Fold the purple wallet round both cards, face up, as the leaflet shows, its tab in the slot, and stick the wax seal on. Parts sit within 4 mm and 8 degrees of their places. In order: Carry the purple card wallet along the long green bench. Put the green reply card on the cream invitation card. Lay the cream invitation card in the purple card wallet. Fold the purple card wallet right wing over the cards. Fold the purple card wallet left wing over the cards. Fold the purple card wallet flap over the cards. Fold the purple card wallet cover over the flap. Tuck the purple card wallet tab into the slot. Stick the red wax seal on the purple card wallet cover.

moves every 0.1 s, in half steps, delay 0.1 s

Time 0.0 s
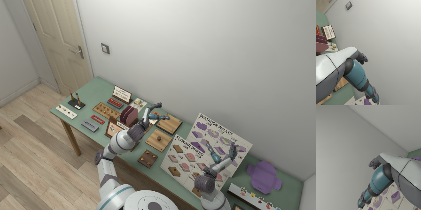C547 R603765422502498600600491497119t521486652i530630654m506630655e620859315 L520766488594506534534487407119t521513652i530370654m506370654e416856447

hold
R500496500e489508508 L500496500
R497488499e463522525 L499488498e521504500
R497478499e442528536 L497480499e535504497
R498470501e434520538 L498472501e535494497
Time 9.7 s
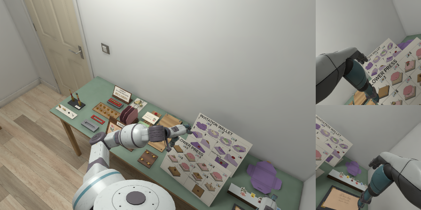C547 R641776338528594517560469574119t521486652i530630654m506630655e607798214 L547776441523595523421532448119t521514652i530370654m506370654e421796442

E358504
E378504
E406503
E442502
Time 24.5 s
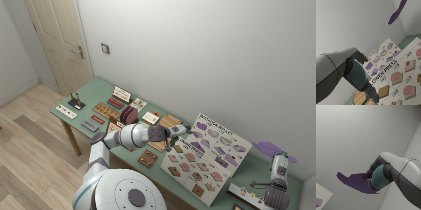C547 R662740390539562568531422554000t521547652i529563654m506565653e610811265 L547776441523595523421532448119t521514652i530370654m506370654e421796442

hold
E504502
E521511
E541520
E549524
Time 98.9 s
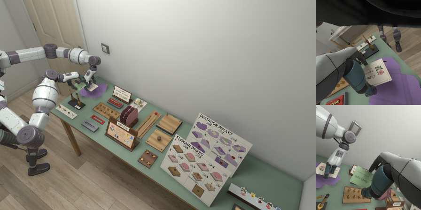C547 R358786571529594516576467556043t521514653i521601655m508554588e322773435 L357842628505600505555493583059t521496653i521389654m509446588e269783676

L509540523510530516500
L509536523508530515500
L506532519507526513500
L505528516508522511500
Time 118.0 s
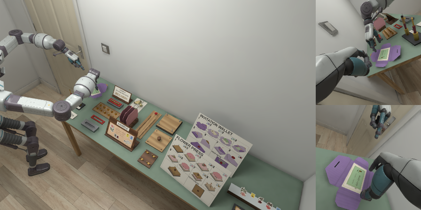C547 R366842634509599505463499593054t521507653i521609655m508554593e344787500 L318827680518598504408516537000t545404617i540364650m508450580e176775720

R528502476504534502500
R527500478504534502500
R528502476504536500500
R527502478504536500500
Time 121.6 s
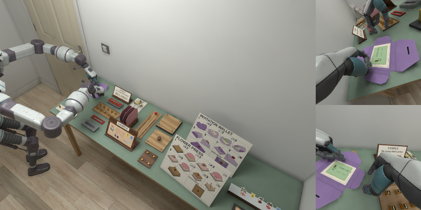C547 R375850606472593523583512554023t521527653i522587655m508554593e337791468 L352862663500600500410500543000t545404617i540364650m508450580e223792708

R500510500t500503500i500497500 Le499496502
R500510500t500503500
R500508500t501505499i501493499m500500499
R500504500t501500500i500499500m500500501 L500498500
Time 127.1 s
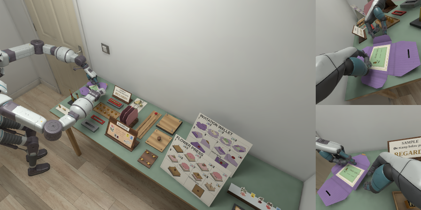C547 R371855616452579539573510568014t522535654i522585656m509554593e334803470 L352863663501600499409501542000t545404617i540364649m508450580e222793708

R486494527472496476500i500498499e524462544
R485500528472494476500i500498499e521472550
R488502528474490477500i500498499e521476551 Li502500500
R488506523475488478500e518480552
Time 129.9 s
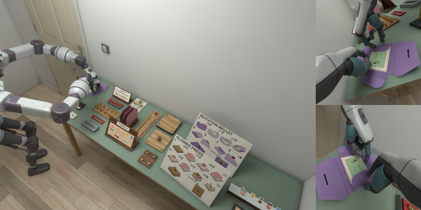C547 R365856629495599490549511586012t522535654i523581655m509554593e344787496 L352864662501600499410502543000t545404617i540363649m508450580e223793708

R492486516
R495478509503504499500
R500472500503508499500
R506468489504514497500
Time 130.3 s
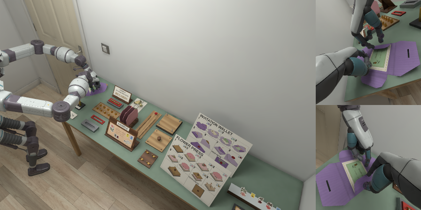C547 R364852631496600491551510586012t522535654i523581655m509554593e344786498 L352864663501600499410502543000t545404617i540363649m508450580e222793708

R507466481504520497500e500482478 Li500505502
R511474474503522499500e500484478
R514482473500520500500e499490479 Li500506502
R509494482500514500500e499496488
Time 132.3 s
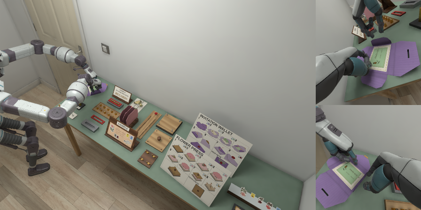C547 R368846621479597510574509567012t522535654i523581655m509554593e342787483 L352863662501600499410502543000t545404617i540364650m508450580e223793708

R509520482524510524500 Li500505501
R508534484526504520500e481530459
R507540486527500518500
R507536490525500517500
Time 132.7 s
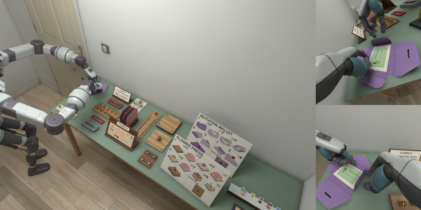C547 R369849618465590527577511563012t522535654i523581655m509554593e338793474 L353864662501600499410502543000t545404617i540364649m508450580e223793708

R500528504516500513500
R493514517504500502500
R486506527489498492500 Li500505502
R486498531477496483500
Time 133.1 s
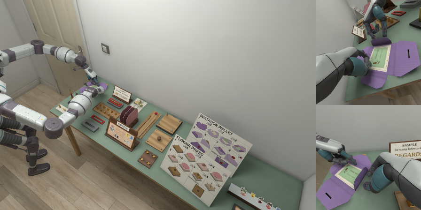C547 R369855618457583537576510564012t522535654i523581655m509554593e336798472 L353863662501600499410502543000t545404617i540364649m508450580e223793708

R486498531473494479500
R488502528473492479500e522470557
R491506522473490479500
R493504521475488478500
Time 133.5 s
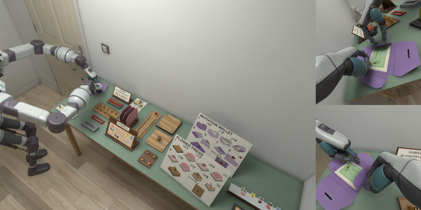C547 R366855624468593520575512565012t522535654i523581655m509554593e340794482 L352864662501600499410502543000t545404617i540364649m508450580e223793708

R493504517477486479500
R493502517478484482500
R489498521482482484500
R490490528485480485500
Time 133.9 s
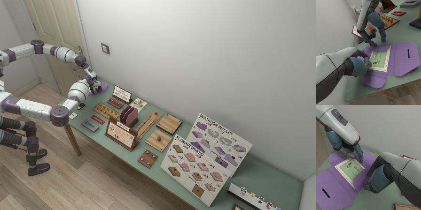C547 R365856627482598500570512571012t522535654i523581655m509554593e343789493 L353863662501600499410502543000t545404617i540364649m508450580e223793708

R486492531490478488500
R485496533497476489500
R488502528498480495500e502494522
R491504522501486498500e502494517
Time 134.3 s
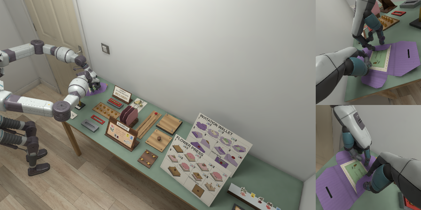C547 R363855633493599491558511580012t522535654i523581655m509554593e344787501 L352864663501600499410502543000t545404617i540364649m508450580e223793708

R496506512502492501500 Li499505503
R502508501
R506504492500500500500
R507502486 Li499503501
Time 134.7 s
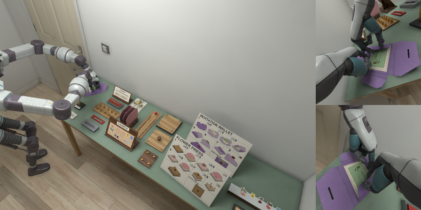C547 R361856635494599491553511584012t522535654i523581655m509554593e345787503 L352863663502600499410502543000t545404617i540364650m508450580e223793708

R508502484
R511504483 Li500503501
R511504483t499500499 Li500503501
R508504484
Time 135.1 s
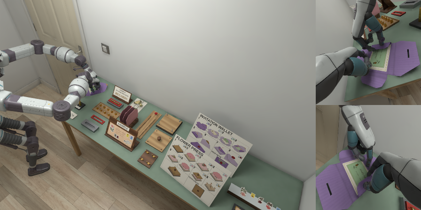C547 R363856632494599491553511584012t522535654i523581655m509554593e344787500 L352863662502600499410502543000t545404617i540364650m508450580e223793708

R506506488
R505506491i500499499
R503504495
R502502501 Li500503500
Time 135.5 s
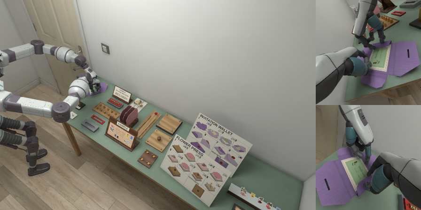C547 R364857630494599491553511584012t521535653i523581655m509554593e344787498 L352863663501600499410502543000t545404617i540364650m508450580e223793708

R496498512i500498500
R492494520
R492490520 Li500504501
R493486517t501504499i501497499m500500499
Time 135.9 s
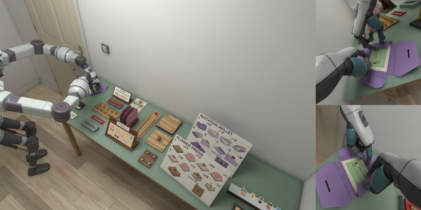C547 R363856631494599491553511584012t521535653i523580655m509554593e344787499 L352864662501600499410501543000t545404617i540364649m508450580e223793708

R495478509503504499500t500500501i500501500 Li499505502
R498470499504508497500e503484495 Li499506502
R504466488504514497500t500498501e502480483
R507468481504520497500 Li499506502
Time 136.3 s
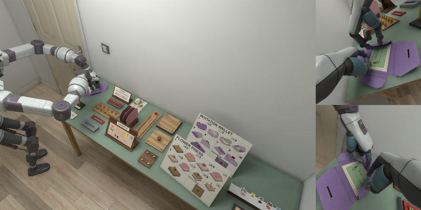C547 R362851633495600492555509583011t521536653i523580654m509554593e345785500 L353864662501600499410502543000t545404617i540364649m508450580e223793708

R511476474503524499500 Li499506503
R510484472500522500500
R507490483500512500500 Li500506503
Li500505502
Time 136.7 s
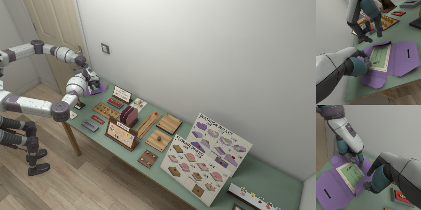C547 R364845628495600495568507573012t521535653i523581655m509554593e345783495 L352863662501600499410502543000t545404617i540364650m508450580e223793708

R502502501
hold
Ri500501500
Rt518508500i499515502m500500507
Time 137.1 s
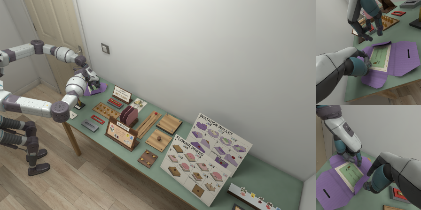C547 R365845628495600495569507572012t521535653i523581655m509554593e345783495 L353863662502600499410502543000t545404617i540364650m508450580e223793708

Rt548528490i499544497m498514539 Li500504501
Rt561551472i508577480m496567562
Rt545566453i510573470m495621533
Rt505569445i511548471m500619492
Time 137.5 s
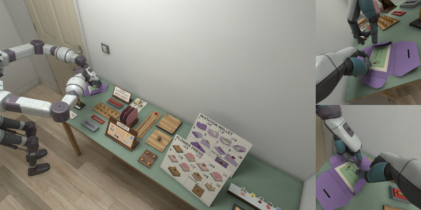C547 R365845628495600495569507572025t579570638i526641647m505590650e345783495 L352863662501600499410502543000t545404617i540364650m508450580e223793708

Rt487546462i509522481
Rt489521482i505506495m502514490
Rt495503499i504496504m501490508
Rt496490512i503485514m500437527
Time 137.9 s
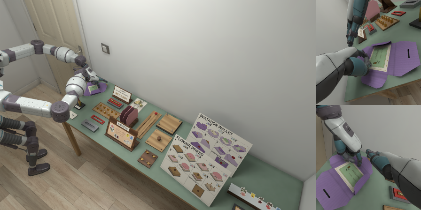C547 R365845628495600495569507572032t577626592i537674623m506683632e345783495 L352863662501600499410502543000t545404617i540364650m508450580e223793708

Rt488481520i503472521m501384497
Rt476475521i503475517m501385447
Rt473480513m501430430
Rt482488507i500489505
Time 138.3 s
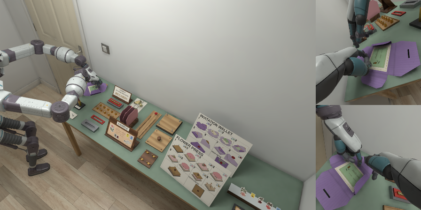C547 R365845627495600495569507572000t558605614i541646645m507555614e345783495 L352863662501600499410502543000t545404617i540364650m508450580e223793708

Rt493496500i499492504m500498485
Rt498497501m500500492 Li499504502
Rm500501494
Rt499498500 L497496501502500501500
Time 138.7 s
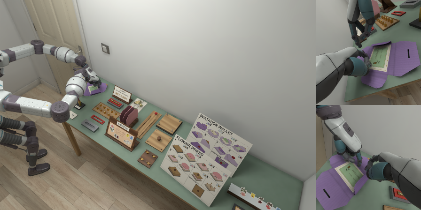C547 R365845628495600495569507572000t545597617i540637649m507549583e345783495 L352863662501600499410502543000t545404617i540364650m508450580e223793708

R502500501500502500500 L497482501500500500500
L499464502
R500500500500500500500 L497454501499496502500i501498499
R502502496500494500500 L495462502495488502500i501497498
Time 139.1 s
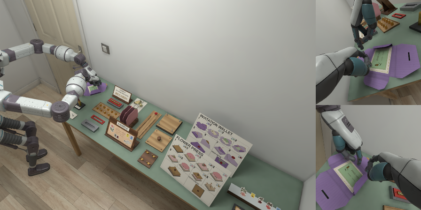C547 R365845628495600495570507571000t544596617i540636650m507550581e345783495 L352858663502600499409502542000t545404617i539368651m508450580e222792709

R505502496500488500500 L491474504492480503500i501497498
R512502495503480499500 L488486510491474504500i500498499e481488510
R515504492503474499500 L485494512489470503500e478488511
R517506489503468499500 L484498510487468502500e475498509
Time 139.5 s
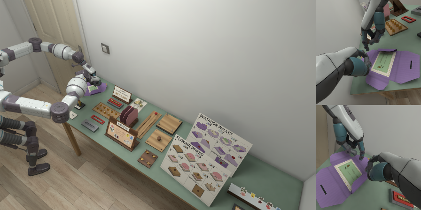C547 R367845627496600495561506579000t544596617i540636650m507550581e344783493 L350853664500600493404502527000t545404617i540364649m508450580e218789711

R517506489504466497500 L483498511487466504500
R520506488505466498500 L484500510488468505500
R519506490504466500500e498496486 L484498510489468503500
R519508490503468499500 L484498510489468503500
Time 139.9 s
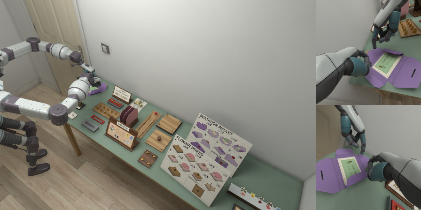C547 R370847624499600498539503592000t544596617i540636650m507550581e344783489 L346853666501599484400501502000t545404617i540364649m508450580e213789713

R516512490504470497500 L483498511487466504500
R513524493503478499500 L483500511487466504500
R509534496502486501500 L483498511489468503500
R503542499 L484498510489468503500
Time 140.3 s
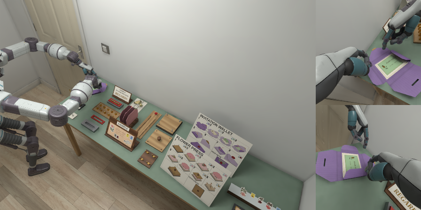C547 R374850623500600499520501598000t544596617i540636650m507550581e343784487 L342852668503597475403497476000t545404617i540364649m508450580e208790714

R501544498 L484500510488468505500e481496506
R498536499 L484498510488470505500
R498528499 L484498510489472503500
R500518500 L487500504492478503500
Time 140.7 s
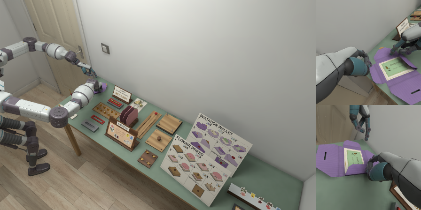C547 R374859623500600500519500598000t544596617i540636650m507550581e342789488 L339851669507594467411491455000t545404617i540364649m508450580e204790715

R500510500 L492500503495486502500
hold
hold
hold
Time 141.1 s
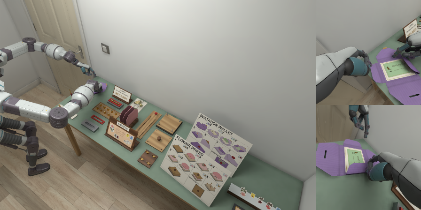C547 R374860623500600500519500598000t544596617i540637649m507550581e342790488 L338851670510593465416489447000t545404617i540364649m508450580e202791715

hold
Ri500499500
R502504501
hold
R500504500i500499501
hold
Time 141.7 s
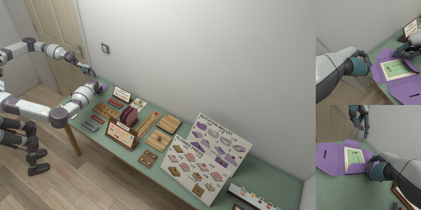C547 R374860623500600501519499598000t544596617i540636649m507550581e342790488 L338851670510593465416489447000t545404617i540364649m508450580e202791715

hold
Lt499502502i499500500
Lt498519519i494501502m500499502
Lt491557537i489504503m501498506
Lt485590534i485506503m501497510
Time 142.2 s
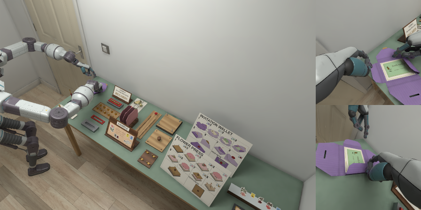C547 R374860623500600501519499598000t544596617i540636650m507550581e342790488 L338851670510593465416489448000t544414628i536364650m508450581e202791715

Lt483586516i489506502
Lt484557499i492504501m500498506
Lt490527494i497502500m500498504
Lt495511497
